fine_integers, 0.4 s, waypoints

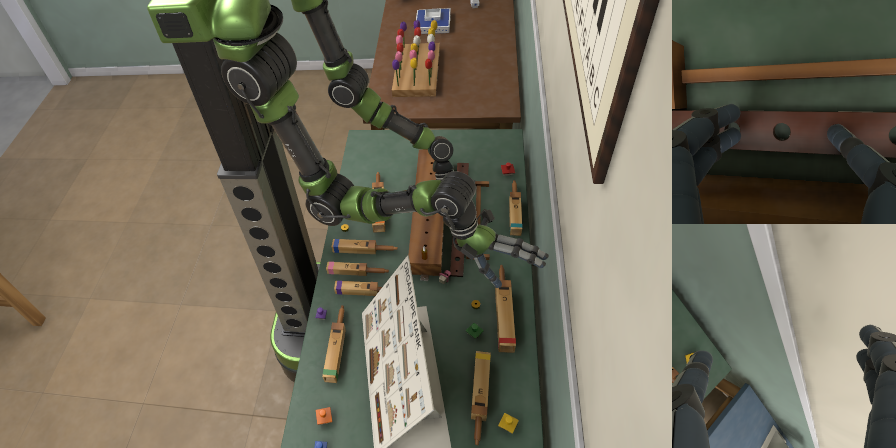R 620 -422 418, 79 -29 -55, 53 -13 84, 126, tips 0 -75 146, 12 74 147, -12 74 147. L 500 108 26, 34 13 -93, -11 -98 -18, 78, tips 0 48 145, 12 -47 147, -12 -47 146. Base. Camera 492 -1175 1481, -21 62 -76, 98 15 -14
61964,-42186,41834,17832,13328,6629,12610,0,-7488,14558,1151,7371,14671,-1151,7371,14671,50048,10809,2587,-29339,2097,-5054,7767,0,4821,14528,1151,-4657,14658,-1151,-4656,14620,0,0,0

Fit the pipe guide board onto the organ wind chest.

61937,-42210,41821,17831,13328,6629,12610,0,-7483,14560,1151,7360,14675,-1152,7360,14675,50036,14679,2603,-29356,2078,-5004,7813,0,4811,14526,1152,-4692,14657,-1151,-4690,14620,38,44,-4
